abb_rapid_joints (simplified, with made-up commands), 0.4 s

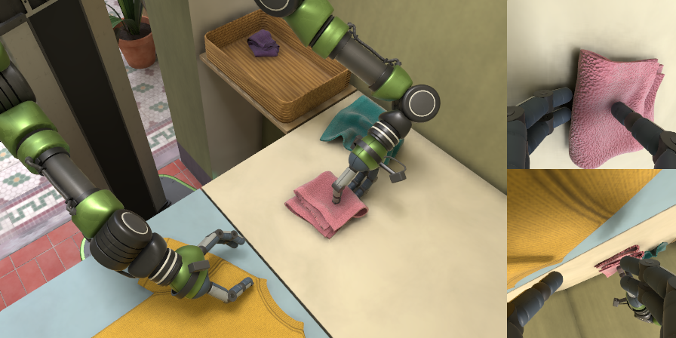R joints 11 -16 93 37 -32 -146, 478 -147 45, 41 74 -54, -73 61 29, 60, tips 0 -39 146, 12 38 147, -12 38 147. L joints 3 36 31 53 -97 57, 579 119 28, -11 -32 -94, -34 -88 34, 41, tips 0 30 145, 12 -28 147, -12 -28 147. Torso joints 746. Base. Camera 683 -412 776, -33 51 -79, 84 54 0
T_ROB_R: MoveAbsJ [10.8,-15.9,92.9,37.3,-31.6,-146.0], v10, fine, tool0;
T_ROB_R: g_MoveTo 60.1;
T_ROB_R: Set_thumb [0.0,-39.3,145.7];
T_ROB_R: Set_index [11.5,37.9,146.7];
T_ROB_R: Set_middle [-11.5,37.9,146.5];
T_ROB_L: MoveAbsJ [3.3,35.5,30.9,52.7,-96.6,56.8], v10, fine, tool0;
T_ROB_L: g_MoveTo 40.9;
T_ROB_L: Set_thumb [0.0,29.5,145.4];
T_ROB_L: Set_index [11.5,-28.4,146.7];
T_ROB_L: Set_middle [-11.5,-28.4,146.6];
Set_torso [745.6];
Set_base [0.0,0.0,0.0];

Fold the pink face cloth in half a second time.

T_ROB_R: MoveAbsJ [10.9,-15.9,93.0,37.4,-31.6,-146.1], v10, fine, tool0;
T_ROB_R: g_MoveTo 60.7;
T_ROB_R: Set_thumb [0.0,-39.6,145.7];
T_ROB_R: Set_index [11.5,38.3,146.8];
T_ROB_R: Set_middle [-11.5,38.4,146.6];
T_ROB_L: MoveAbsJ [2.7,32.1,40.1,49.8,-97.9,61.5], v100, fine, tool0;
T_ROB_L: g_MoveTo 40.7;
T_ROB_L: Set_thumb [0.0,29.8,145.5];
T_ROB_L: Set_index [11.5,-27.8,146.6];
T_ROB_L: Set_middle [-11.5,-28.2,146.7];
Set_base [0.0,-0.2,0.0];
